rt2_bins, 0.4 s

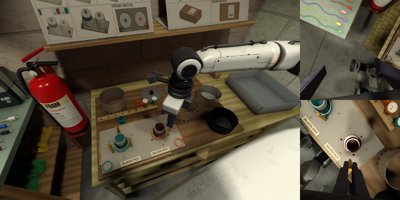R 348 -228 910, 1 0 -100, 58 -81 0, 10. L 350 360 1158, 0 0 -100, 42 -91 0, 128. Base. Head -26 47. Camera 141 -35 1329, 61 -30 -73, -44 -90 0

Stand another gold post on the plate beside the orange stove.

0 136 121 96 128 128 128 255 128 128 128 128 128 128 0 128 128 128 128 128
